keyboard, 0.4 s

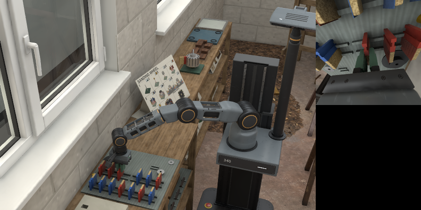R -182 1374 1614, 0 100 0, -95 0 32, 9. Base. Camera 1437, 0 53 85, 100 0 0

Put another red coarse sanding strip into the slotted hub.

> d15 r31 w19 q6 x9
